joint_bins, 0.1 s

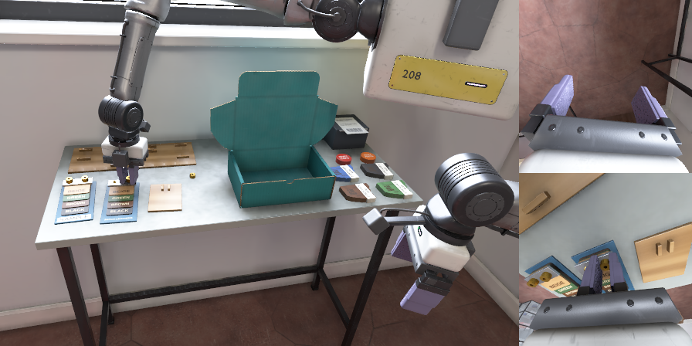R joints 1 100 -65 94 106 -26 154, 194 -672 837, 0 0 -100, -22 97 0, 15. L joints 54 13 -68 103 -122 99 -7, 443 -37 963, 2 -16 -99, -100 -9 0, 94. Torso joints 400. Base. Camera 900 -199 1395, -82 -16 -54, -25 97 8

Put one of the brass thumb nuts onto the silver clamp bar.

128 128 128 128 128 128 128 81 128 128 128 128 128 128 128 255 128 128 128 128
